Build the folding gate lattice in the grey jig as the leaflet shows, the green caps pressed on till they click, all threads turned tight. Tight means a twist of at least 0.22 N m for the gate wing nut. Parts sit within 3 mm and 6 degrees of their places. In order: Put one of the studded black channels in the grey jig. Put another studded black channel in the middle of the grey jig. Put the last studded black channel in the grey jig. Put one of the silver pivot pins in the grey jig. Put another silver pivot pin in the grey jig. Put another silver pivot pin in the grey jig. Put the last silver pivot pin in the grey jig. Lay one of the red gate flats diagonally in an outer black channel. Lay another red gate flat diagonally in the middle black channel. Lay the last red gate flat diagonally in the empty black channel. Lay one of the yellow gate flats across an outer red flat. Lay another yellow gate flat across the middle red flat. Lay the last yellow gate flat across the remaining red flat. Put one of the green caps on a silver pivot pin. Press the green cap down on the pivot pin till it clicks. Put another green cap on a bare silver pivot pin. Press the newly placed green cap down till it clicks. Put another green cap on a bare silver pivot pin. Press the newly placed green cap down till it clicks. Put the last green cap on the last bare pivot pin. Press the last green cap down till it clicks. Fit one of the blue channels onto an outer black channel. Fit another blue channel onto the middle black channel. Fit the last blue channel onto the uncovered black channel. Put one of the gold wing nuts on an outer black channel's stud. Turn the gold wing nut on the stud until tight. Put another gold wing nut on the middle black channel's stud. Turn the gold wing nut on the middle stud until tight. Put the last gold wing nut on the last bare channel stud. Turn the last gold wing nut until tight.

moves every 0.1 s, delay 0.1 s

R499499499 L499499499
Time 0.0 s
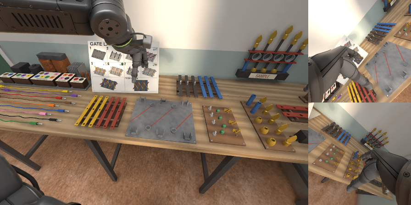C542 R601552309500600500530500595081t513490603i518589604m503590605r489590602l476588586e616509214 L490556348500600500470500405081t513510603i518411604m503410605r489410602l476412586e413507296 E518543

E490507
E468522
E443538
L500500499 E431546
E441539
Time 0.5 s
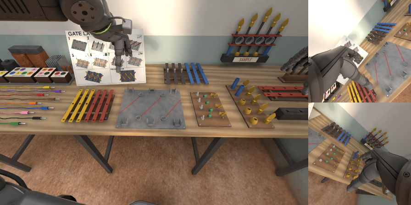C548 R589550323500600500517500599081t513490603i518589604m503590605r489590602l476588586e617507231 L473554346500600500483500401081t513510603i518411604m503410605r489410602l476412586e404505284 E510549

hold
hold
hold
hold
hold
hold
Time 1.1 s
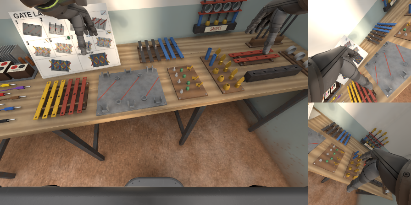C554 R572548338500600500500500600081t513490603i518589604m503590605r489590602l476588586e615505252 L455552342500600500500500400081t513510603i518411604m503410605r489410602l476412586e397503269 E500555

hold
R500498499 L499497499
R500492499e500492501 L499491499e500492500
R500483499e500483501 L500483499e500483501
R500473499e499474501 L500473498e500475500
R500466498e499470500 L500466498e501471500
R500465498e499469500 L500465498e501470500
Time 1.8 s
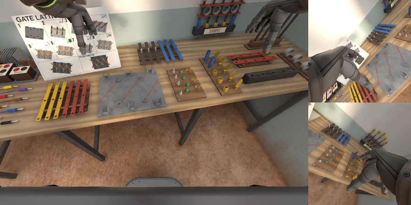C554 R573548338500600500500500600081t513490603i518589604m503590605r489590602l476588586e615507252 L455552342500600500500500400081t513510603i518411604m503410605r489410602l476412586e397504269 E500555

R499466499e499469501 L500467499e501470500
R499470499e499470501 L500470499e501470501
R500471499e500471501 L499471499e501471501
R500473499e500472501 L499473499e500472501
R500478499e501474501 L499478499e499474502
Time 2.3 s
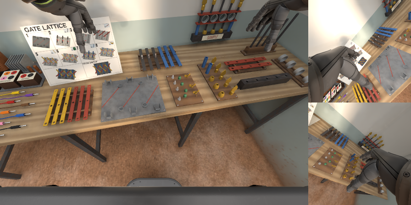C554 R573547338500600500500500600081t513490603i518589604m503590605r489590602l476588586e615506252 L455551342500600499500499400081t513510603i518411604m503410605r489410602l476412586e397504268 E500555

hold
hold
L500498499
hold
hold
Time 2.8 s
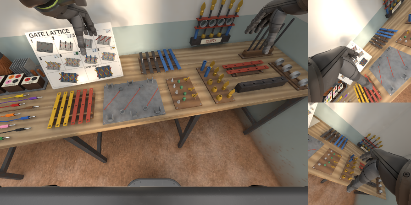C554 R573548338500600500500500600081t513490603i518589604m503590605r489590602l476588586e616506252 L455552342500600500500500400081t513510603i518411604m503410605r489410602l476412586e397503269 E500555

R500498498
hold
Li501500500r500509501l500502501
Lm501500500r500536496l502520506
Li502500500m502500500r502554473l505545497
Lr502546457l506552474
Lr502522461l504535460
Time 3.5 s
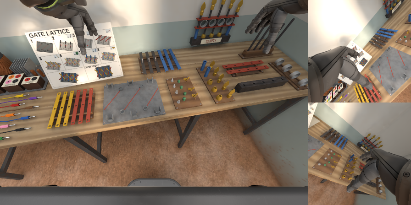C554 R573548338500600500500500600081t513490603i518589604m503590605r489590602l476588586e616506252 L455552342500600500500500400081t513510603i519411604m504410605r489445598l478433591e397503269 E500555

Lr501504479
Ll500501486
Lr500500498l501500498
Lr500499497l500499498
Ri501500500r500491501l500498501 Lr500500498l501500499
Rm501500500r500464495l502480506 Lr500500498l500500499
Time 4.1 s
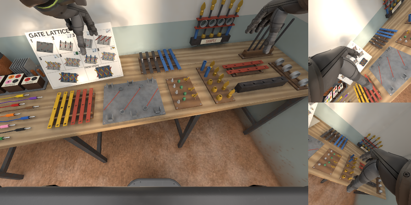C554 R573548338500600500500500600081t513490603i518589604m503590605r489590602l476588586e616506252 L455552342500600500500500400081t513511603i520411604m505410605r492466557l482468552e397503269 E500555

Ri502500500m502500500r502446473l505455497 Ll500500499
Rr502455456l506448474
Rl504465460
Rr501496480
Rl500499487
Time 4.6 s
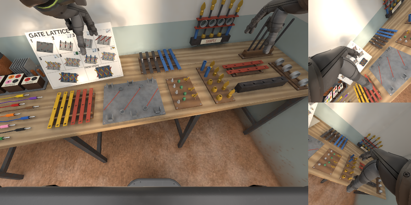C554 R573548338500600500500500600081t513490603i520589604m505590605r491533561l482532559e616506252 L455552342500600500500500400081t513511603i520411604m505410605r492467556l482467550e397503269 E500555

Rr500500498l501500498
Rr500501496l500501497 L498499499
Rr500500498l501500498 L494499499500500501500
Rr500500498 L486498499500499502500e497499494
Rr500500499l500500499 L475497498500498503500e495498488
L463496498499498505500e492498482
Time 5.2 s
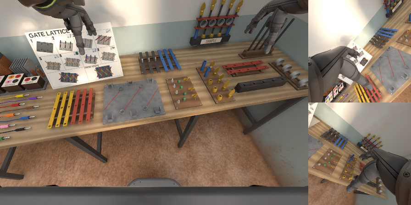C554 R573548338500600500500500600081t513489603i520589604m505590605r492533557l483532551e615506252 L454552342499600499500499400081t513511603i520411604m505410605r492467556l482467550e396503268 E500555

L452497496498498506500e489500476
L441497493497498506500e486502471
L432498489496497506500e484505466
L425500484495498506500e482508462
L421505479494499505500e480513459
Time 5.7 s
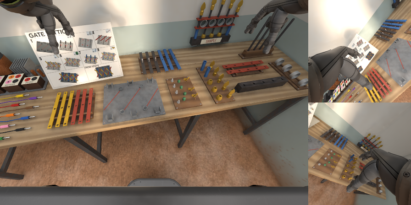C554 R573548338500600500500500600081t513489603i520589604m505590605r492534556l482533550e616506252 L438551341493600497502497400081t513511603i520411604m505410605r492467556l482467550e392504258 E500555

L419510473493501503500e479518458
L421518468492503500500e478524458
L426526465491506498500e478530459
L434536464491510495500e479536463
L445545464491515493500e480542469
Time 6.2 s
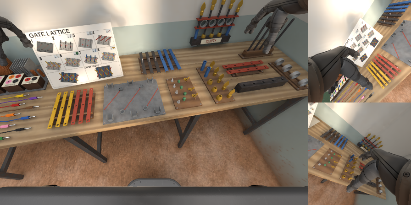C554 R573548338500600500500500600081t513489603i520589604m505590605r492534556l482533550e616506252 L404556331490599488501488401081t513511603i520411604m505410605r492467556l482467550e383512242 E500555

L458553467492519491500e482545476
L473558472493524489500e483549483
L487562478495528488500e485551492
L501563485498532488500e487552501
L513562492500535489500e489551509
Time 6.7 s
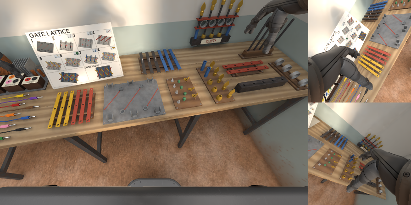C554 R573548338500600500500500600081t513489603i520589604m505590605r492534556l482533550e616506252 L388576319499598480474480405081t513511603i520411604m505410605r492467556l482467550e376529232 E500555

L523557498502537490500e492546517
L531552503504539491500e494539525
L535546506505540492500e496532528
L536540508507539493500e499525532
L535533508508538494500e501520532
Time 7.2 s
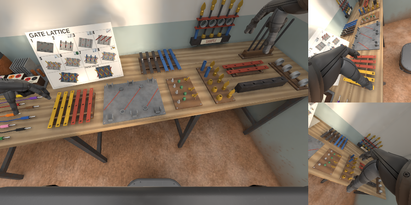C554 R573548338500600500500500600081t513489603i520589604m505590605r492534556l482533550e616505252 L396598318503598481430489430081t513511603i520411604m505410605r492467556l482467550e373546238 E500555

L532528508509536496500e502516530
Re499498501 L528522507509533497500e503508530
L524517507508530499500e503503528
Re499499501 L519513506508527500500e504496526
L515510505507525501500e503494524
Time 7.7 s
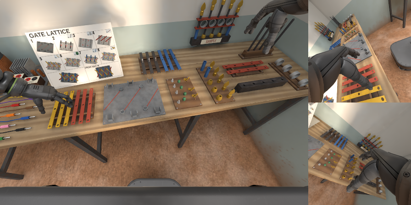C554 R573548338500600500500500600081t513489603i520589604m505590605r492534556l482533550e616505252 L407609321503599489406499465081t513511603i520411604m505410605r492467556l482467550e373553249 E500555

L510507504506520501500e503493519
Re499499501 L507504502505516501500e503493515
L504503501504512501500e504495512
L503502501503508501500e503496508
hold
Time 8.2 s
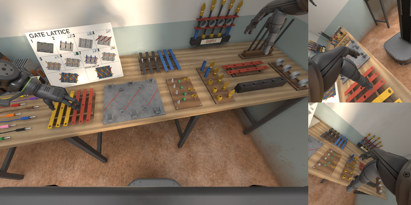C554 R573549338500600500500500600081t513489603i520589604m505590605r492534556l482533550e616505252 L412613323500600498400500496081t513511603i520411604m505410605r492467556l482467550e375550256 E500555

L501499500501503500500
hold
hold
L500499499500500500500
hold
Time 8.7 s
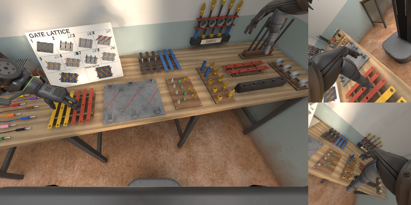C554 R573548338500600500500500600081t513489603i520589604m505590605r492534556l482533550e616505252 L412613324500600500400500501081t513511603i520411604m505410605r492467556l482467550e375550257 E500555

hold
L501500499
hold
R503500498
R508501498
R515503496501501501500e506507492
R524506494e509511487
R531510492501501502500e513515482
R537515490501500503500e515520479
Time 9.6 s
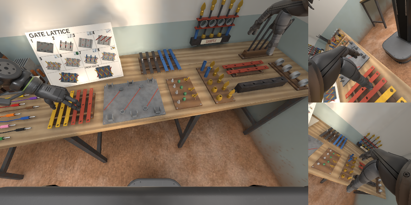C554 R576549337499600500501500600081t513489603i520589604m505590605r492534556l482533550e617507249 L412613324500600500400500500081t513511603i520411604m505410605r492467556l482467550e375550257 E500555

R539521488501499504500e518526477
R539528487501497505500e519532476
R535535486500495506500e520539478
R527543487500492507500e519544482
R515550489501488508500e518550487 L500499499
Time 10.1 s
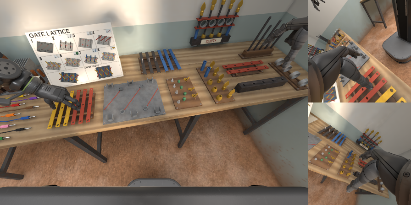C554 R589556334494600502499498600081t513489603i520589604m505590605r492534556l482533550e625518240 L412613324500600500400500500081t513511603i520411604m505410605r492467556l482467550e375550257 E500555

R500555493502484509500e516555495
R483558496503480509500e513558505
R466558500503475509500e511560515
R449556503504471507500e506557525
R435552504506467506500e502552536
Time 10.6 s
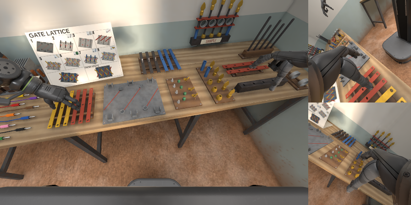C554 R590578331481598502478494597081t513489603i520589604m505590605r492534556l482533550e631539238 L412613324500600500400500500081t513511603i520411604m505410605r492467556l482467550e375550257 E500555

R425546503508464503500e497548543
R419539500509462501500e492538548
R416533496511461498500e488522554
R419528492512461496500e486509554
R426525488512461493500e483498555
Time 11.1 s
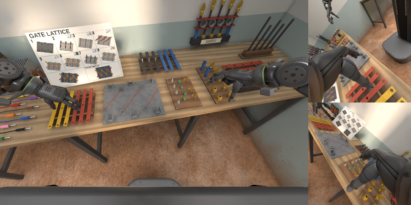C554 R562597332476597500436484575081t513489603i520589604m505590605r492534556l482533550e630557254 L412613324500600500400500500081t513511603i520411604m505410605r492467556l482467550e375550257 E500555

R436523485512463491500e481492552
R448521483512465489500e480484548
R460520483511469488500e481480542
R471519484511472488500e482478536
R481517486509476488500e483477529 Le500500502
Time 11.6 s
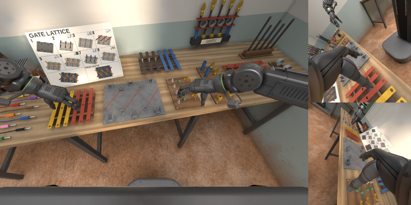C554 R537606328487599507407485532081t513489603i520589604m505590605r492534556l482533550e623554273 L412613324500600500400500500081t513511603i520411604m505410605r492467556l482467550e375550257 E500555

R488514488508480489500e484477524
R494512490506484490500e486480519
R498509493505488492500e490484513
R500506495504491495500e492489509
R500503497502495497500
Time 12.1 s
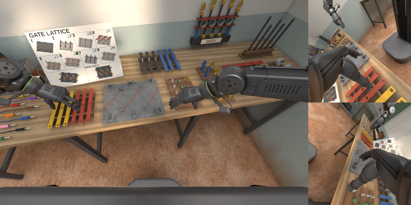C554 R532612324498599515400497505081t513489603i520589604m505590605r492534556l482533550e617546282 L412613324500600500400500500081t513511603i520411604m505410605r492467556l482467550e375550257 E500555

hold
R501500498
hold
hold
hold
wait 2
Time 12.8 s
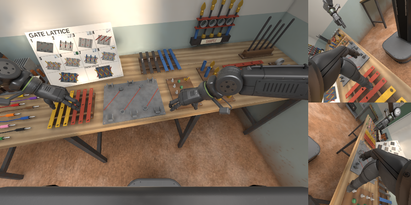C554 R532613323500599517400500500081t513489603i520589604m505590605r492534556l482533550e616544283 L412613324500600500400500500081t513511603i520411604m505410605r492467556l482467550e375550257 E500555

hold
R501499498
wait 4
B504499502
B512497506
B523495512
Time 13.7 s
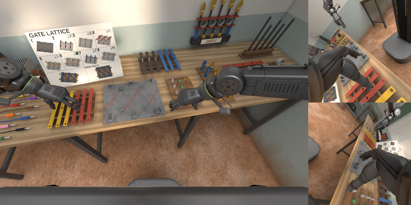C554 R533612323500599517400500500081t513489603i520589604m505590605r492534556l482533550e616544284 L412613324500600500400500500081t513511603i520411604m505410605r492467556l482467550e375550257 E500555

B534493517
B543491521
B549490524
B553489526
B554489527
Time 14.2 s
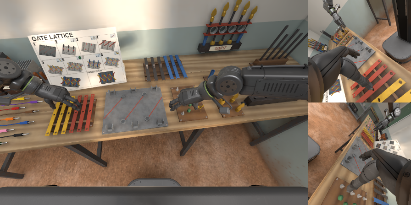C554 R532613323500599517400500500081t513489603i520589604m505590605r492534556l482533550e616544284 L412613324500600500400500500081t513511603i520411604m505410605r492467556l482467550e375550257 E500555

B553490527
B550490525
B545491522
B537492518
B527495513
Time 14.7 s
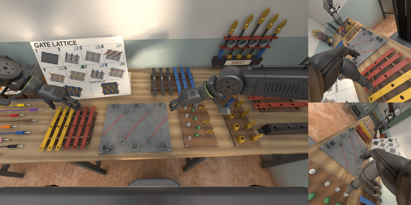C554 R533613323500599517400500500081t513489603i520589604m505590605r492534556l482533550e616544286 L412613323500600500400500500081t513511603i520411604m505410605r492467556l482467550e375550257 E500555

B516497508
hold
hold
hold
hold
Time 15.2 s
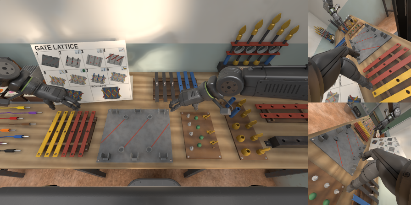C554 R533612322500599517400500500081t513489603i520589604m505590605r492534556l482533550e617544283 L412613323500600500400500500081t513511603i520411604m505410605r492467556l482467550e375550256 E500555

hold
hold
hold
hold
hold
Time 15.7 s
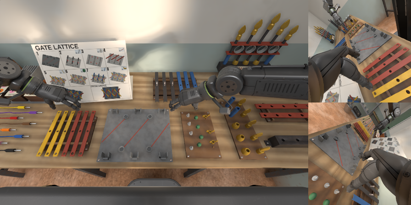C554 R533613323500599517400500500081t513489603i520589604m505590605r492534556l482533550e616544283 L412613324500600500400500500081t513511603i520411604m505410605r492467556l482467550e375550257 E500555

hold
hold
R495503511t500504501i500493501m500496500
R489506524t500509501i500488501m500491500
R482511541t500511501i500486501m500488500
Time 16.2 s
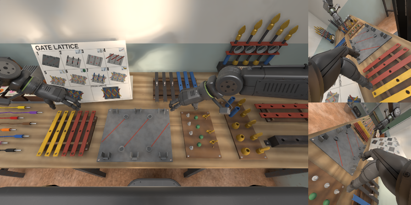C554 R532613324500599517400500500081t513490603i520587605m505589605r492534556l482533550e616544284 L412613324500600500400500500081t513511603i520411604m505410605r492467556l482467550e375550257 E500555

R476515553t500513500i500488500m500488500
R472517560t500512500i500489500m500488500e457515541
R471517563t500512500i500489500m500488500e454518540
R470517565t500514500i500489500m500488500
R470517565t500512500i500495500m500488500
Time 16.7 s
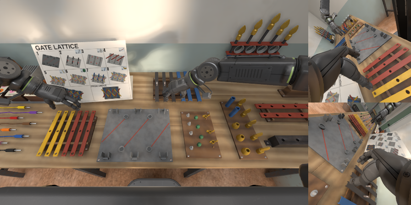C554 R524618343500599516400500500049t513508604i520568606m505571605r492534556l482533550e603548298 L412613324500600500400500500081t513511603i520411604m505410605r492467556l482467550e375550257 E500555

R470517565t500505500i500494500m500495500
R471517564t500503500m500495500
R473517559t500503499i500496499m500497499e433529522
R476517551t501520494i499490497m500489496r500500498l500500499
R482517538t500502500i500499500m500499500r500500499l501500500
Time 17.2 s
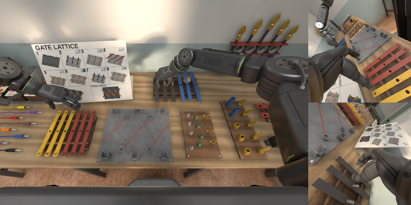C554 R513624366500599516400500500029t513518605i520559606m505560605r492534556l482533550e580560309 L412613323500600500400500500081t513511603i520411604m505410605r492467556l482467550e375550256 E500555

R488517526t501513497i499494499m500494499r500500498l500500499
R494513514t499491502i501505501m500505502r500500501l500500501
Rt500493502
Ri501505501
hold
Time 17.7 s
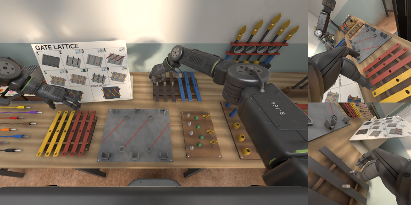C554 R507631379500599516400500500019t513525603i520556605m505557605r492533555l482533550e564567312 L413613323500600500400500500081t513511603i520411604m505410605r492467556l482467550e375550256 E500555

R501499499501500500500
hold
R501501499
R501507499
R500515500501500500500
R500521500
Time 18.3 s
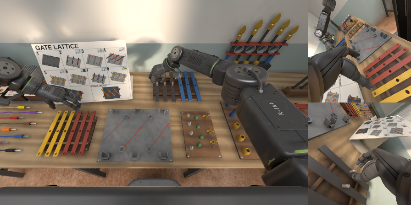C554 R507632380500599517400500500026t513520605i520558605m505559605r492534556l482533550e563568312 L412613323500600500400500500081t513511603i520411604m505410605r492467556l482467550e375550256 E500555

R500524499
R501522498
R500517498
R501510498
R501505498
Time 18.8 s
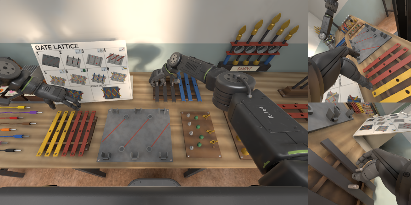C554 R507640380500598518400500500026t513520605i520558605m505559605r492534556l482533550e558573311 L413613323500600500400500500081t513511603i520411604m505410605r492467556l482467550e375550256 E500555

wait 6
R501498498
hold
hold
hold
R501499500t500505500i500497500m500498500
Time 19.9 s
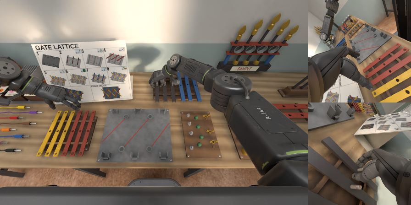C554 R507642380500598518400500500026t513520605i520558605m505559605r492534556l482533550e557574311 L413613323500600500400500500081t513511603i520411604m505410605r492467556l482467550e375550256 E500555

R501499501499500500500t500507500i500495500m500495500
R501499501t500507500i500495500
Rt500506499i500495500m500495500
Rt500503499i500499500m500499500
Rt500508498i499497499m500498499r500500499l500500499
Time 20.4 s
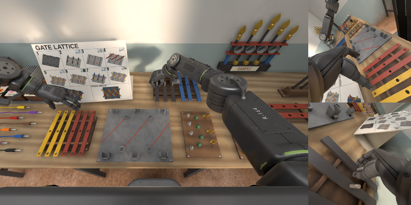C554 R507642381500599517400500500018t513525605i520555606m505555605r492534556l482533550e554574310 L413613323500600500400500500081t513511603i520411604m505410605r492467556l482467550e375550256 E500555

Rt501513496i499495498m500496498r500500497l501500498
R501497498t501515495i499493498m500494497
R500487496l501501498
R498476490i499492498m500493498r500500498l501500498
R494472475r500500498e546475503
